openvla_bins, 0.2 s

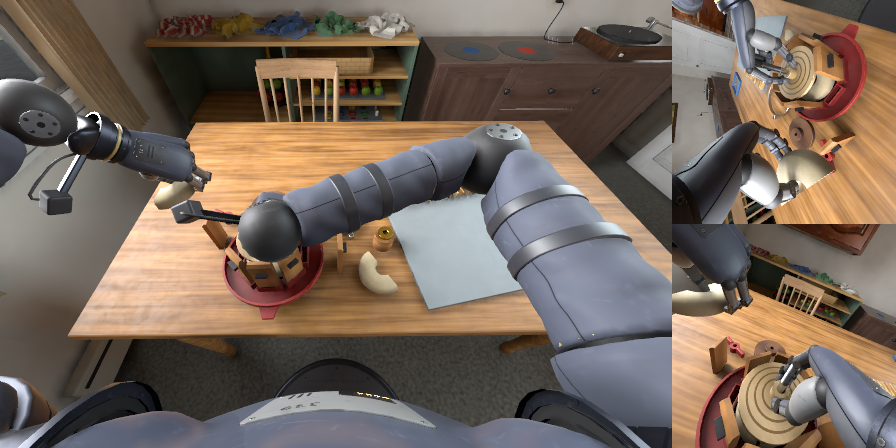R -146 14 496, -31 50 81, 4 -85 53, 19, tips 14 28 124, 23 62 125, 7 62 125, -10 43 56, -22 41 51. L -312 -87 500, -26 11 96, -97 -7 -25, 35, tips 13 -19 124, 24 -69 125, 6 -68 125, -10 -43 56, -22 -41 51. Base. Camera 570, 0 -60 -80

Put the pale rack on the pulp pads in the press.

128 141 146 128 128 128 11 128 128 128 128 128 128 128 128 128 128 128 128 128 128 128 128 128 128 128 128 128 53 128 128 128 128 128 128 128 128 128 128 128 128 128 128 128 128 128 128
